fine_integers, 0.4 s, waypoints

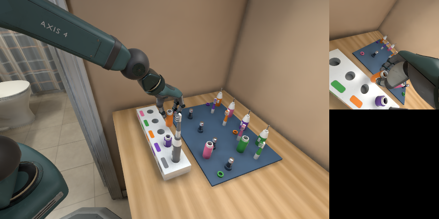R 464 -258 120, 1 0 -100, 82 -57 1, 21, tips 15 28 124, 21 64 125, 4 64 125. Base. Camera 53 -459 485, 70 38 -61, 49 -87 2
46396,-25808,11982,27726,14614,67,2064,1480,2847,12407,2128,6389,12515,379,6433,12522,0,0,0

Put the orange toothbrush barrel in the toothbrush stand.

43890,-23756,10506,27779,14668,37,550,1580,3547,12306,2128,5888,12415,389,6322,12497,-3,0,-1
